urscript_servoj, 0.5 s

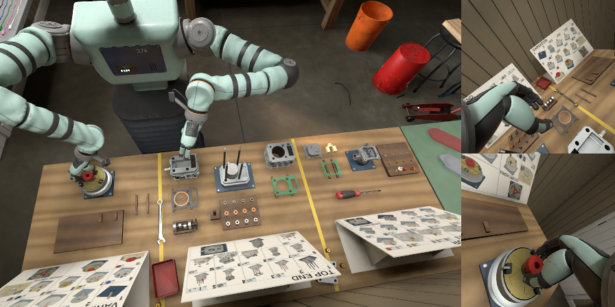R joints 118 39 -140 126 -130 76 -27, 385 -237 103, 0 0 -100, 42 -91 0, 33, tips 13 17 105, 18 62 105, 4 62 105. L joints 65 72 -44 137 92 -88 102, 407 136 279, -5 -26 -96, -98 17 0, 30, tips 13 -18 105, 18 -61 105, 4 -60 105. Torso joints 279. Base. Camera 775 202 965, -43 10 -89, 14 99 5
servoj([2.0601, 0.6783, -2.4482, 2.2040, -2.2753, 1.3210, -0.4720]) # right
rq_move(150) # right
set_thumb([0.013, 0.017, 0.105]) # right
set_index([0.018, 0.062, 0.105]) # right
set_middle([0.004, 0.062, 0.105]) # right
servoj([1.1268, 1.2558, -0.7701, 2.3961, 1.6029, -1.5298, 1.7735]) # left
rq_move(161) # left
set_thumb([0.013, -0.018, 0.105]) # left
set_index([0.018, -0.061, 0.105]) # left
set_middle([0.004, -0.060, 0.105]) # left
set_torso([0.279])
set_base([0.000, 0.000, 0.0000])

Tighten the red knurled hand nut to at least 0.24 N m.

servoj([1.9740, 0.7193, -2.3178, 2.0309, -1.9677, 1.4731, -0.4331]) # right
rq_move(207) # right
set_thumb([0.014, 0.025, 0.103]) # right
set_index([0.017, 0.056, 0.104]) # right
set_middle([0.004, 0.060, 0.105]) # right
servoj([1.1272, 1.2546, -0.7712, 2.3966, 1.6017, -1.5309, 1.7749]) # left
set_index([0.018, -0.060, 0.105]) # left
set_middle([0.004, -0.061, 0.105]) # left
